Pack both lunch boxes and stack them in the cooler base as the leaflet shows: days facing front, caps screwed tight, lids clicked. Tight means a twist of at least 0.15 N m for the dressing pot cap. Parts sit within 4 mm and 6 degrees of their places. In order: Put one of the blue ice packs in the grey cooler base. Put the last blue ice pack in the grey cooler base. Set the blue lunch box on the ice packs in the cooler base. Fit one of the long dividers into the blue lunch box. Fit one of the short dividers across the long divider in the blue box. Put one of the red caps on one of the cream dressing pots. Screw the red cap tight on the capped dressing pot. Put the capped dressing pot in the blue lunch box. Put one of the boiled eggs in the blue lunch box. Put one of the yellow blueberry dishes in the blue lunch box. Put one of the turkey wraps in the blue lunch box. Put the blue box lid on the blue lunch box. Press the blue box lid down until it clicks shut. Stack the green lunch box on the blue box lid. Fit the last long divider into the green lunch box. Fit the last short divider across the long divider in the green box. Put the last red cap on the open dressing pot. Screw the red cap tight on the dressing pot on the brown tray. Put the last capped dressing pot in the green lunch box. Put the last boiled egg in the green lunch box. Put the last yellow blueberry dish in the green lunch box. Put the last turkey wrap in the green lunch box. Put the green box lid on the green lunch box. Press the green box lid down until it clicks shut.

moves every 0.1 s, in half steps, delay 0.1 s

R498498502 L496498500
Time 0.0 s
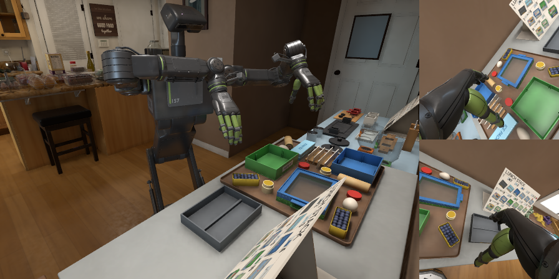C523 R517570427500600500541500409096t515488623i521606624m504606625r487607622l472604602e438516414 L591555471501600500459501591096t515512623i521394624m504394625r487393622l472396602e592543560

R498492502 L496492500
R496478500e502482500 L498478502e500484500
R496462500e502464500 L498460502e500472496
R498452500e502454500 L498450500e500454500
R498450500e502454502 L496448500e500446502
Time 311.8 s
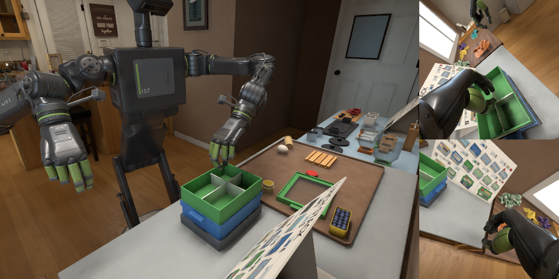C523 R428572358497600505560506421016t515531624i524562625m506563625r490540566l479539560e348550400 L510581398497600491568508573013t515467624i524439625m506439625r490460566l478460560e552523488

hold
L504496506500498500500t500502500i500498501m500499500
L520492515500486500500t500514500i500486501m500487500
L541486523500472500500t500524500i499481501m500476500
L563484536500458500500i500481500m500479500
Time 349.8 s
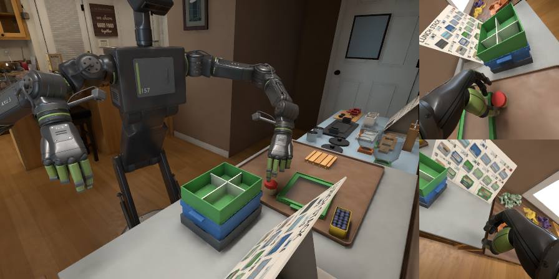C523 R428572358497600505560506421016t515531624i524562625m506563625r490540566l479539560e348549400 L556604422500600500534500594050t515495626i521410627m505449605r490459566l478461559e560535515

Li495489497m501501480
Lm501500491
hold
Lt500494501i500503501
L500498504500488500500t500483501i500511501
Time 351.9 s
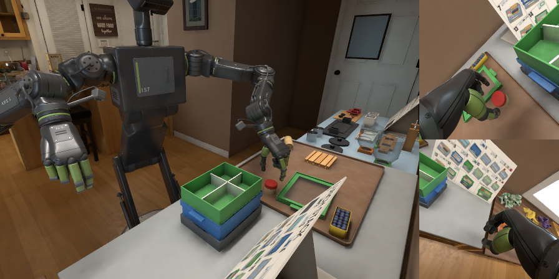C523 R428572358497600505560506421016t515531624i524562625m506563625r490540566l479539560e347549400 L556604422500600499438500578041t515491624i515414625m506456574r490459566l478461560e559537514

L500530504t500495500i500505500e498508492
L500540504t500499500i500501500
L500536502t500493500i500507500m500500499r500500499l501500499
L500526502t500501500i500499500m500500501r500501500l501500500
L500516504m500500501
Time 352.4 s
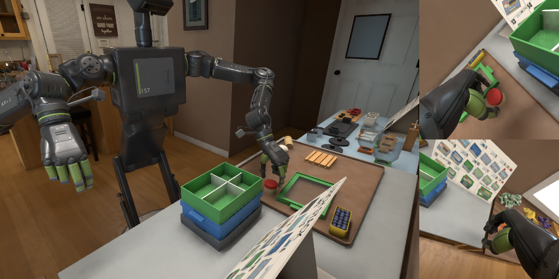C523 R428572358497600505560506421016t515531624i524562625m506563625r490540566l479539560e348550400 L556612422500600500438500578036t515488624i515418625m506456574r490459566l479461559e559539512

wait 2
L500498502
hold
Lt500495500i500505500
hold
Lt500495500i500505500
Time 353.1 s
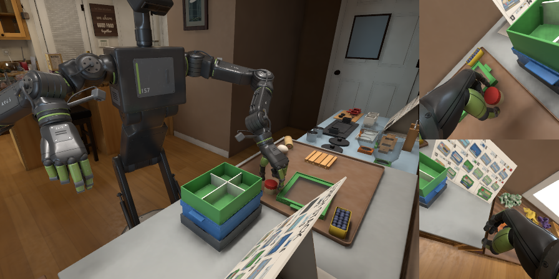C523 R428572358497600505560506421016t515531624i524562625m506563625r490540566l479539560e348549400 L556614422500600500438500578036t515488624i515418625m506456574r490460566l479461559e558541512

Lt500496500i500505500
Lt500497500i500505500
Lt500497500i500505500
Lt500499500i500501500
Lt501491499i501508499m500500498r500499499l500500499
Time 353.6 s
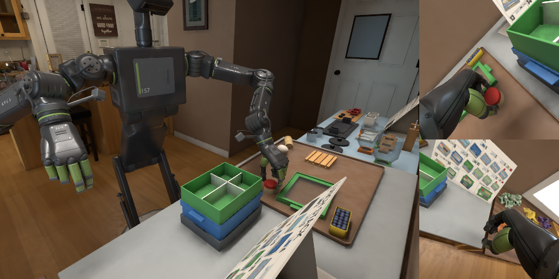C523 R428572358497600505560506421016t515531624i524562625m506563625r490540566l479539560e348549400 L556614422500600500438500578027t515483624i515425625m506456574r490460566l479461559e558541512

Lt501483497i502516497m500500497r500500497l500500497
Lt501478495i502521495m500500497
L500496502m500500497r500500497l501500497
L500488502t502478495i503522494m500500497r500500497l501499498
L500474502500502500500t502482497i503519496m500500497r500500497l501499498
L496454500t501488498i501513498m500500497r500500497l500500498
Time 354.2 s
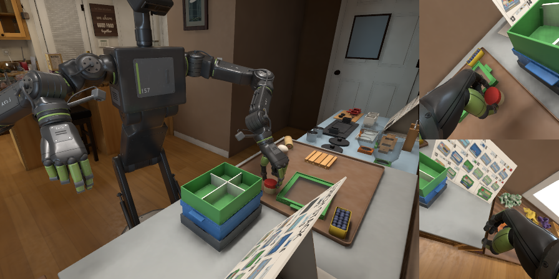C523 R428572358497600505560506421016t515531624i524562625m506563625r490540566l479539560e348549400 L556612422500600500438500578024t515481624i516426625m507456569r490460562l479460555e558540512

L492434494500504500500t501490498i500510498m500500497r500500497l500500498
L482418485500510500500m500500497l500500498
L473410475500518500500m500500497r500499498l500499498e503454482
L465410469500522500500t501490499m500500497r500499498
L459412463500526500500t501487498i502513498m500499498l500499499
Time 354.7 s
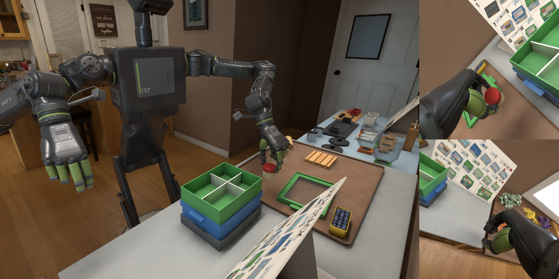C523 R428572358497600505560506421016t515531624i524562625m506563625r490540566l479539560e348549400 L552593418500600499446501584025t515482624i515426625m507456565r490460558l479459552e560532512

L451420457500530500500t501485497i502515497r499499499
L445430450500532500500t501483497i502517497m500499499l500499499
L438450446500538500500t501485497i502514497r500499499
Re500502500 L434470442500540502500t500490499i501510499r500498499e480484439
L441496448500536502500i501510498
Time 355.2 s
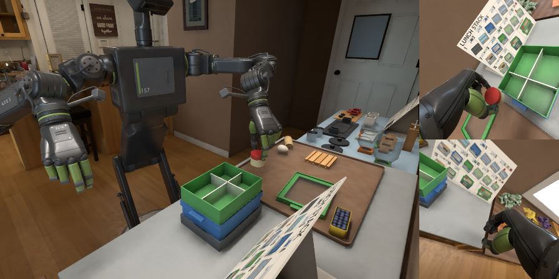C523 R428572358497600505560506421016t515531624i524562625m506563625r490540566l479539560e348549400 L536575404500600500476500597026t515481624i515427625m507455563r490458556l478458551e558524501

L453516461500528500500t501489498i501511498
L469520477498518500500t501486497i501514497
L482512487498510500500t501488498i501511498
L494504496498506500500t501489498i501510498
hold
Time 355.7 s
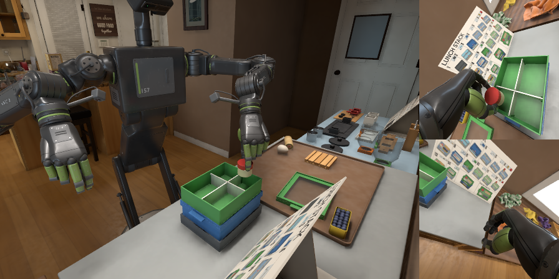C523 R428572358497600505560506421016t515531624i524562625m506563625r490540566l479539560e348549400 L527578395500600500495500600026t515481624i515426625m507455562r490457556l478458551e553525491

hold
hold
hold
L502500504
hold
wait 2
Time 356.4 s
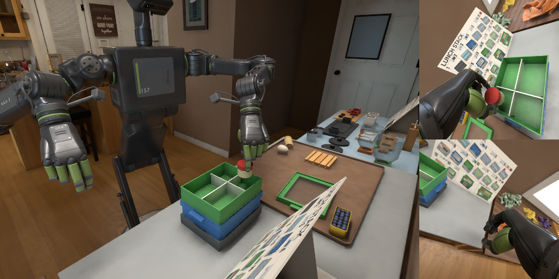C523 R428572358497600505560506421016t515531624i524562625m506563625r490540566l479539560e348549400 L527579395500600500496500600026t515481624i515426625m507455562r490457556l478458551e553525491

L502510504500498502500
L502526504
L502538504
L500542504498500502500t500490499
L500544504
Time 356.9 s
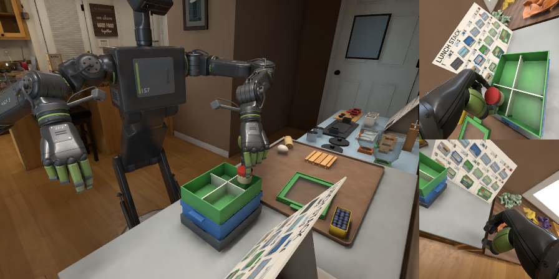C523 R428572358497600505560506421016t515531624i524562625m506563625r490540566l479539560e348549400 L527585395499600500495500600026t515481624i515426625m507455562r490457556l478458551e553528491

L500540502
L500528502e496510494
L500514502
L500502502
hold
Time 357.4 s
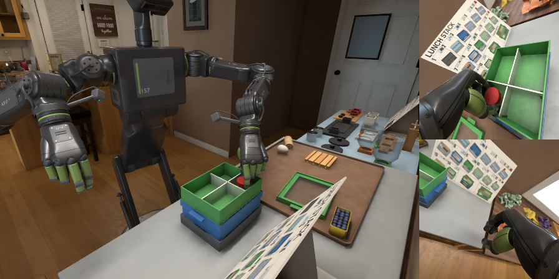C523 R428572358497600505560506421016t515531624i524562625m506563625r490540566l479539560e348549400 L528594395499600499495501600026t515482624i515426625m507455562r490457556l478458551e553533491

L500498504
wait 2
Lt500495499i501505499
Lt500501500i500499500
Lt500502500i500498500
Lt500502500i500498500
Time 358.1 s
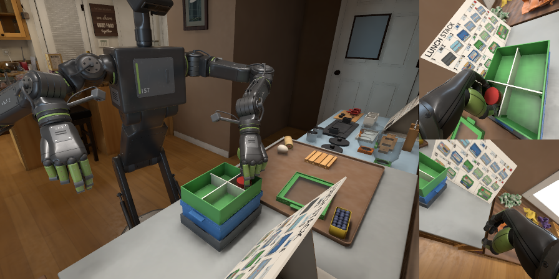C523 R428572358497600505560506421016t515531624i524562625m506563625r490540566l479539560e348549400 L527594395499600499495501600027t515483624i515426625m507455562r490457556l478458551e553533491

hold
hold
L500496502i500499500m500501504r500501502l500501501
Lm500502507r500502506l501502505
Lt500499500m500501508r500501505l500502504
L500496504m500500506r500501503l501502504
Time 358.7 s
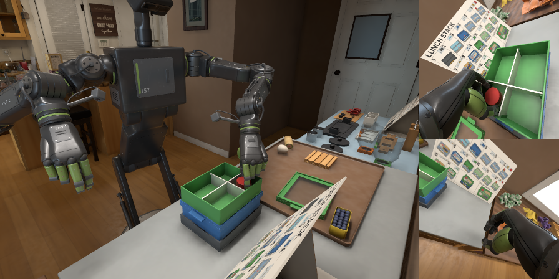C523 R428572358497600505560506421016t515531624i524562625m506563625r490540566l479539560e348549400 L527594395499600499495501600030t515484624i515423625m507456566r490458558l478459552e553533491

L500492504m500500504r500500502l501502503
L500486504r500500502
L500470502m500500502r500500502l500500502
L502450502r500500502
L502446502r500500502
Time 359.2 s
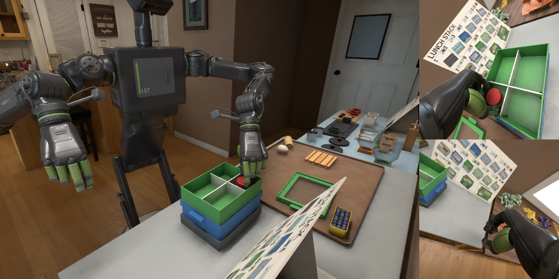C523 R428572358497600505560506421016t515531624i524562625m506563625r490540566l479539560e348549400 L527590395499600499495501600029t515484624i515423625m507457573r490459563l479462558e553531491

L500456504r500500502l500499501
L500470504
Lr500501501l500500501
hold
hold
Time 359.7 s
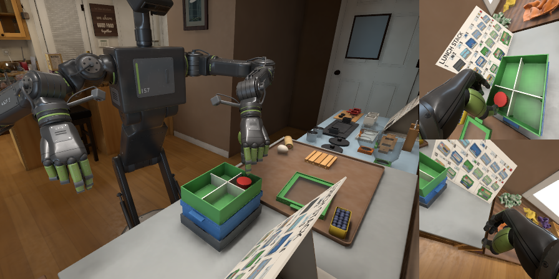C523 R428572358497600505560506421016t515531624i524562625m506563625r490540566l479539560e348549400 L527581395499600499495501600029t515484624i515423625m507457574r490459566l478461559e554527491

L502498506500498500500t500501500i500499500
L513498524500490500500t500510500i500490500
L529498547500482500500e517494539
L542498571500472502500e524494563
L552498588498464502500e526496579
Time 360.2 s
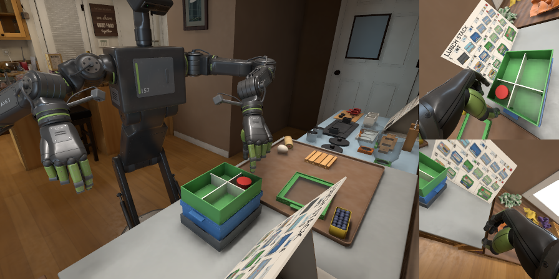C523 R428572358497600505560506421016t515531624i524562625m506563625r490540566l479539560e348549400 L531581402499600499485501599042t515492624i515414625m507457574r490460566l478461559e556527496

L555502596500462502500e522498583
L555504596500462502500
L555508594500460502500
L555510594500460502500
L555512594500462502500
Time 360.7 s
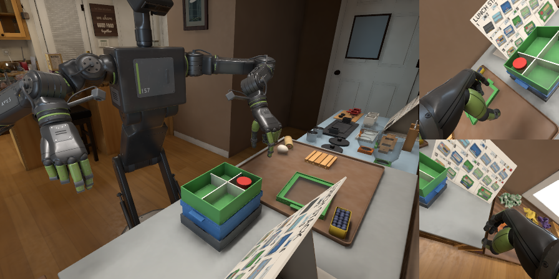C523 R428572358497600505560506421016t515531624i524562625m506563625r490540566l479539560e348550400 L546583427497600497450501586043t514493624i515413625m507457574r490460566l478461559e561527520

L555516596500462502500
L553516596500460502500e490500580
L553518594500460502500e488492578
L553520594500462502500
L553522594500462500500
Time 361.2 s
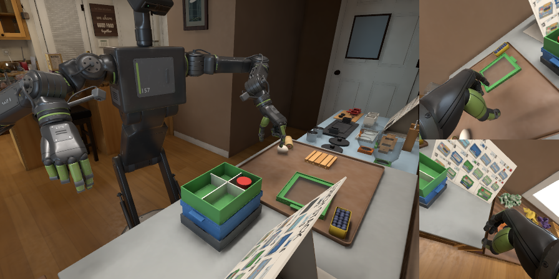C523 R428572358497600505560506421016t515531624i524562625m506563625r490540566l479539560e348549400 L561588453496600494421501562043t514493624i515413625m507457574r490460566l478461559e559527544

L553520592498462500500
L553526592498462500500
L551528592500462500500
L551528592500462500500
L551530592498462500500
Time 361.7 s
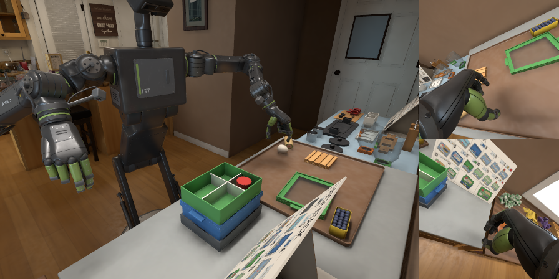C523 R428572358497600505560506421016t515531624i524562625m506563625r490540566l479539560e348550400 L576595478498600492405501530043t514493624i515413625m507457574r490460566l478461559e552527563

L550532587498464500500
L542530575498468500500
L534524561500474500500
L523514543500484500500
L511508524500490500500
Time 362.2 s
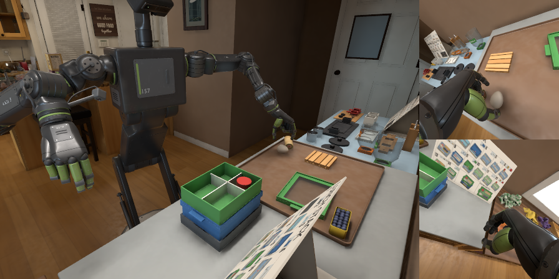C523 R428572358497600505560506421016t515531624i524562625m506563625r490540566l479539560e348550400 L588603498501599490400501501043t514493624i515413625m507457574r490460566l478461559e546526572

L506502512
hold
L498498500
hold
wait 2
L498498498
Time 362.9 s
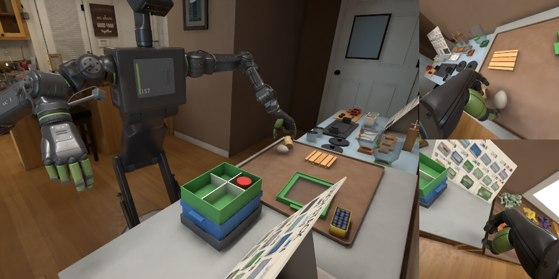C523 R428572358497600505560506421016t515531624i524562625m506563625r490540566l479539560e348550400 L589604501501599490400501498043t514493624i515413625m507457574r490460566l478461559e545525573

hold
hold
L498496500
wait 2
L498520498498496500500t501496500i501504500
L496542496498492500500t501491500i501508500m500500498r500499498l501499498
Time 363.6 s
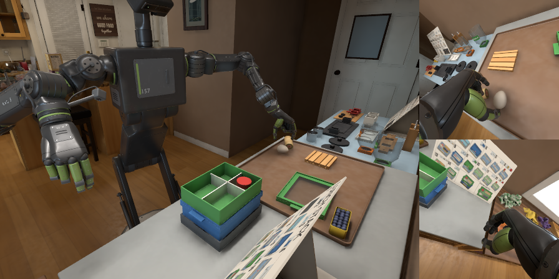C523 R428572358497600505560506421016t515531624i524562625m506563625r490540566l479539560e348550400 L589604500501599490400501497043t515493624i515413625m507457574r490460566l478461559e545525573

L496552498498494500500t500496500i500503500m499500500r500499500l501500500
L498550500t500501500i500498500m500500501r500500501
L498536500t500504500l500500501
L498520500i500498500
L498508502
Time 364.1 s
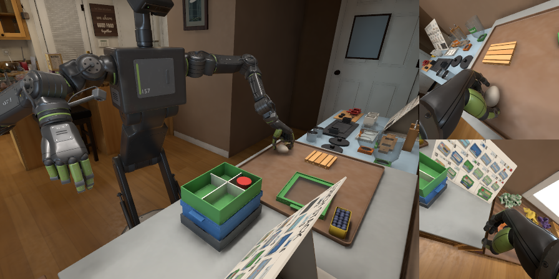C523 R428572358497600505560506421016t515531624i524562625m506563625r490540566l479539560e348550400 L589616499501599489400500494039t515490624i515416625m506457574r490460566l479461559e549528567

hold
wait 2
Lt500495500i500505500
hold
Lt500495500i500505500
Lt500496500i500505500
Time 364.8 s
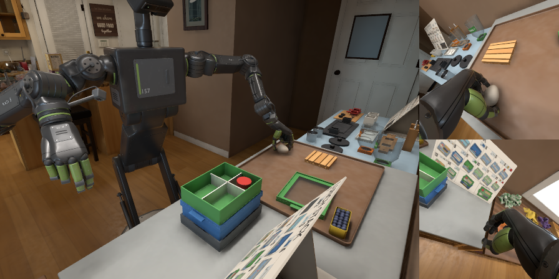C523 R428572358497600505560506421016t515531624i524562625m506563625r490540566l479539560e348550400 L589617499501599489400500494034t515487624i515420625m507457574r490460566l479461559e549529567

Li500505500
Lt500497500i500505500
Lt500496500i500505500
Lt500501500i499500500
Lt500496499i500504499m500500499r500500499
Lt501491499i501508499m500500497r500500497l500500498
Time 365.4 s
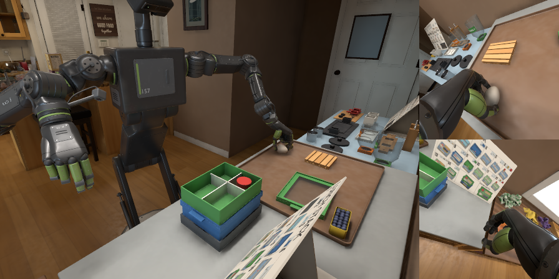C523 R428572358497600505560506421016t515531624i524562625m506563625r490540566l479539560e348550400 L589617499501599489400500494028t515484625i515425626m507457574r490460566l479461559e549529567

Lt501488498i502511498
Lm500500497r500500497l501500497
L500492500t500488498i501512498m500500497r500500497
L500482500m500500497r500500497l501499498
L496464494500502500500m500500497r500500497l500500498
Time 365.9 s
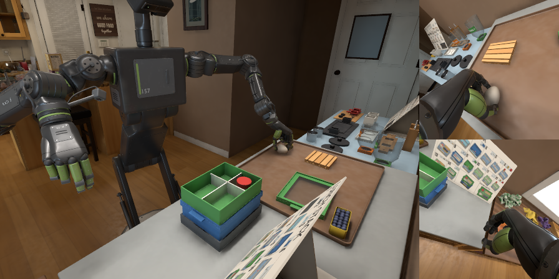C523 R428572358497600505560506421016t515531624i524562625m506563625r490540566l479539560e348550400 L589617499501599489400500494026t515482624i516426625m507456570r490460562l479461556e549529567

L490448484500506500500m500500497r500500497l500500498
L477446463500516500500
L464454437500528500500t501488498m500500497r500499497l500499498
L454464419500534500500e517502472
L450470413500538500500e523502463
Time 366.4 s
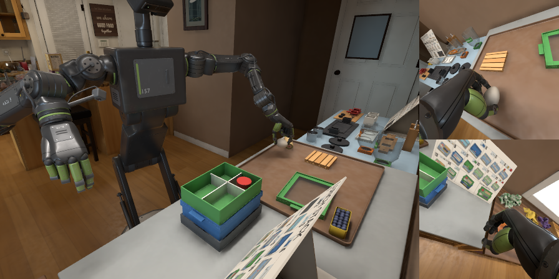C523 R428572358497600505560506421016t515531624i524562625m506563625r490540566l479539560e348550400 L584605491500599489400500506026t515482624i515426625m507456566r490460559l479460553e549527568

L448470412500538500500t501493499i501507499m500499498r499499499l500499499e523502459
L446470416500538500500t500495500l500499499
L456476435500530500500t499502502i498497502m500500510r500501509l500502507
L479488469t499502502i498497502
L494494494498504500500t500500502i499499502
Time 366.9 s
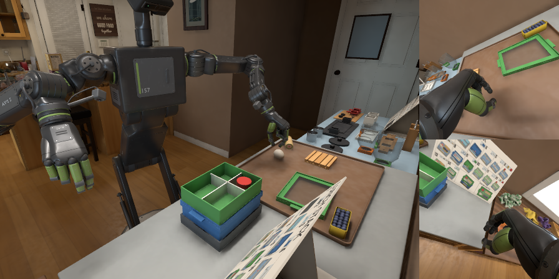C523 R428572358497600505560506421016t515531624i524562625m506563625r490540566l479539560e348550400 L571598468496599490408500539006t516469623i516439624m507456565r490459559l478460553e554528557

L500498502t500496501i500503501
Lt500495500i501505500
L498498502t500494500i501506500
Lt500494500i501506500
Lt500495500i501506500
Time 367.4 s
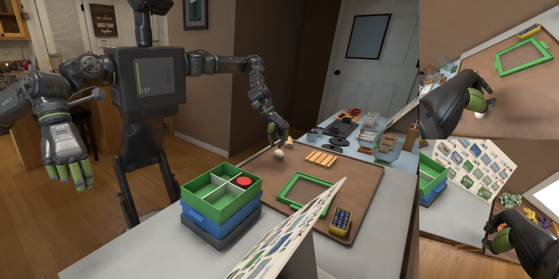C523 R428572358497600505560506421016t515531624i524562625m506563625r490540566l479539560e348550400 L570598467496599489409501540002t515466625i516441626m507456574r490460566l478461559e555528556

Li500505500
L506502512t500514500i499486500
L515506528500502500500t500526500i498470500
L525512549500504500500t500529500i499473500
L532518563500504500500i500480499
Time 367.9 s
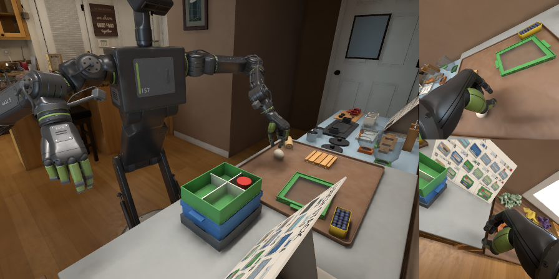C523 R428572358497600505560506421016t515531624i524562625m506563625r490540566l479539560e348550400 L572598470496599490409501541015t515474625i515433627m507456574r490460566l478461559e553528559

L534518565500504500500
L530514557500504500500i500496499
L521510541500504500500
L513506526
L506504514
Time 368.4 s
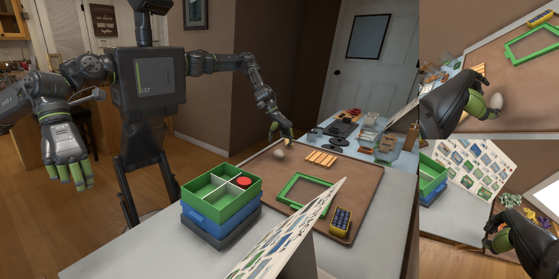C523 R428572358497600505560506421016t515531624i524562625m506563625r490540566l479539560e348550400 L580603485496599490411501545044t515493625i515413625m507456574r490460566l478461559e547526570

hold
hold
L498500500500498500500t500501500i500501500
L498516498500490500500t500499500i500503500
L498536498500480500500t500494500i500507500m500500498r500500498l501499499
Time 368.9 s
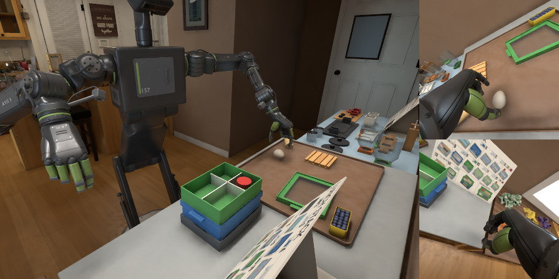C523 R428572358497600505560506421016t515531624i524562625m506563625r490540566l479539560e348550400 L581604487496599490410501544044t515494625i515413625m507456574r490460566l478461559e546525571

L498550500500484500500t500500499i500502500m499500500r499500500l501500500
L498552500500492500500t500495500i500505500m500500499r500500499
L498538502t500501500i500497500m500500501r500500501l500500501
L498520502
L498508502
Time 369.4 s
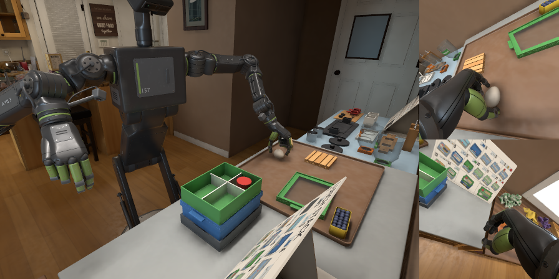C523 R428572358497600505560506421016t515531624i524562625m506563625r490540566l479539560e348550400 L581616486496599489406500534037t515490625i515419625m506456573r490460565l479461559e550529565

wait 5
L500496502
hold
hold
hold
Lt500496500i500505500
hold
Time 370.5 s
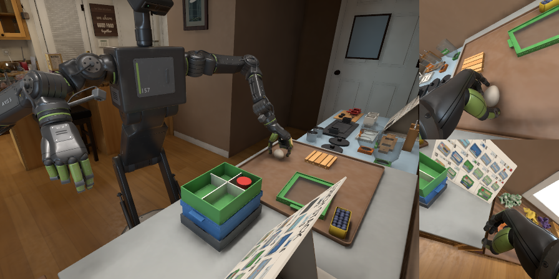C523 R428572358497600505560506421016t515531624i524562625m506563625r490540566l479539560e348550400 L581617486496599490406500534040t515491625i515415625m506456574r490460566l479461560e551529564

Li500505500
Lt500497500i500505500
Lt500497500i500505500
Lt500497500i500505500
Lt500496500i500505500
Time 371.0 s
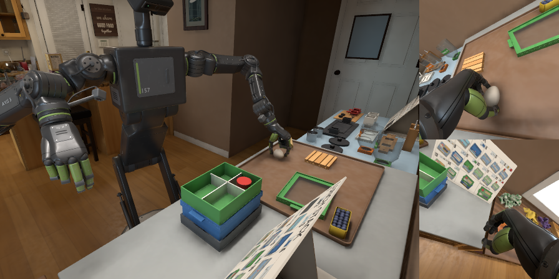C523 R428572358497600505560506421016t515531624i524562625m506563625r490540566l479539560e348550400 L581617486496599490406500534031t515486625i515424625m506456574r490460566l479461560e551529564

Lt500496500i500505500
Lt500499500i500502500
Lt500495499i501506499m500500499r500500499l500500499
Lt500490498i501510498m500500497r500500497l500500497
Lt500488498i501511498l501500497
L498492502t501487498i501512498m500500497r500500497
L498482502m500500497r500500497l501499498
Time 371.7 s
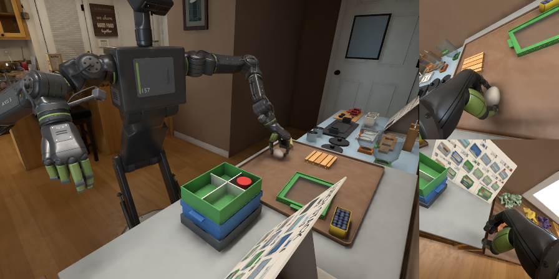C523 R428572358497600505560506421016t515531624i524562625m506563625r490540566l479539560e348550400 L581617486496599490406500534027t515483624i515427625m506456571r490460563l479461557e551529564

L496464496500502500500i501512498m500500497l500500498
L492446486500506500500m500500497r500500497l500500498
L481438467500512500500m500500497r500500497l500500498
L468440445500520500500
L458446427500526500500m500500497r500499498l500499498
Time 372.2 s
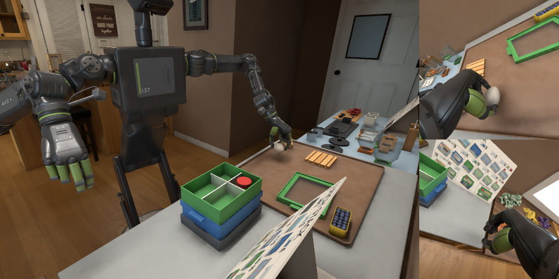C523 R428572358497600505560506421016t515531624i524562625m506563625r490540566l479539560e348550400 L579607483496599490408500539026t515483624i515427625m506456567r490460559l479460554e549527567

L454450419500528500500
L452454419500530500500e525500451
L450456421500532500500m500499498r499499499l500499499e524498445
L446456420498532500500e524494443
L442460422498530500500e522494439
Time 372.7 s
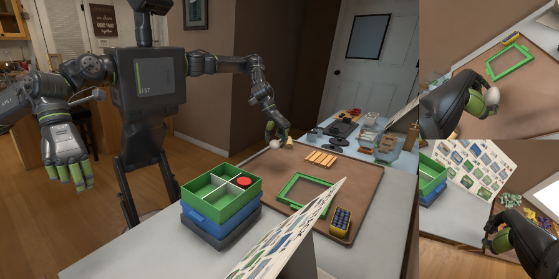C523 R428572358497600505560506421016t515531624i524562625m506563625r490540566l479539560e348550400 L567594461494599492422500562027t515483624i515427625m506456564r490459557l478459552e555528555

L442462422500530500500r500499499e520496435
L440464424500532502500
L436466426500532502500
L434466428498532500500
L430468430498532500500
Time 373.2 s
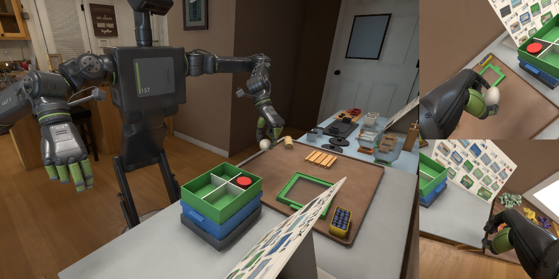C523 R428572358497600505560506421016t515531624i524562625m506563625r490540566l479539560e348549400 L551584439491599494444500583027t515483624i515427625m506455562r490458556l478459551e560526537

L428472434498532500500e502488422
L424474436498532500500
L422476436500532500500
L422480438500532500500
L420484438498532500500
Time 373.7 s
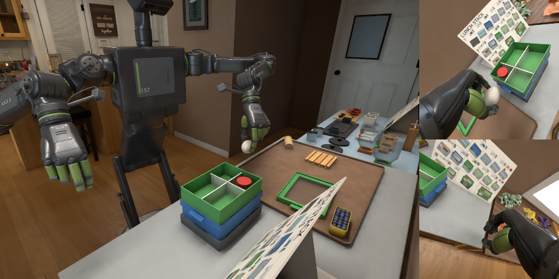C523 R428572358497600505560506421016t515531624i524562625m506563625r490540566l479539560e348549400 L531577420490599497472500596027t515483624i515427625m506455562r490458556l478459551e561524515

L427498448498528502500e482500427
L445518462500522502500e482504441
L469528479498514500500
L486526494498506500500
L498516502
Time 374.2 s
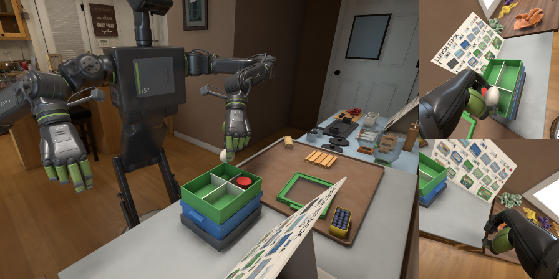C523 R428572358497600505560506421016t515531624i524562625m506563625r490540566l479539560e348549400 L514579407489599499495500600027t515483624i515427625m506455562r490458556l478459551e557525498

L500506502
L500500502
hold
hold
hold
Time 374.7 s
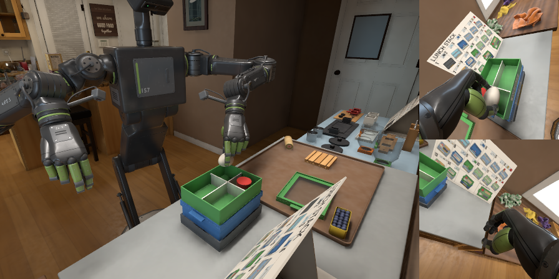C523 R428572358497600505560506421016t515531624i524562625m506563625r490540566l479539560e348549400 L514582407489599499495500600027t515483624i515427625m506455562r490458556l478459551e556526498

hold
L504498506
hold
hold
hold
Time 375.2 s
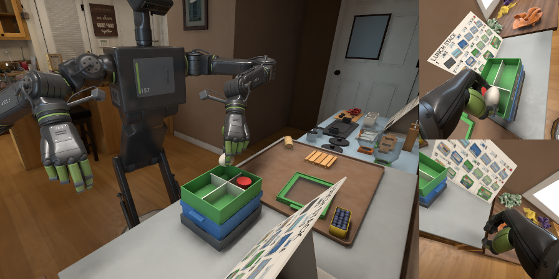C523 R428572358497600505560506421016t515531624i524562625m506563625r490540566l479539560e348549400 L514582407489599499495500600027t515483624i515427625m506455562r490458556l478459551e556526498

L502504500500508498500
L504514500500514498500
L502528502500512500500
L500540504
L500546504498500500500
